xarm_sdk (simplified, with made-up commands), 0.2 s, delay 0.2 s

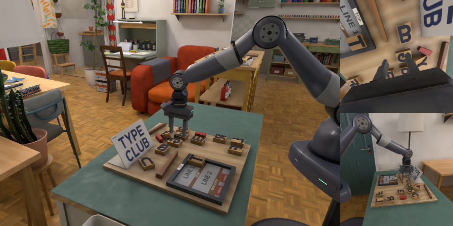R 565 -271 98, 0 -1 -100, 80 -61 1, 48. Base. Camera 781 550 540, -20 -90 -39, -98 21 2
arm.set_servo_cartesian([565.2, -271.2, 98.2, 179.6, 0.3, 52.7])
arm.set_gripper_position(369)
base.move(0.0, 0.0, 0.0)

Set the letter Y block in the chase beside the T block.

arm.set_servo_cartesian([571.7, -297.1, 103.7, 181.7, 0.7, 28.0])
arm.set_gripper_position(421)
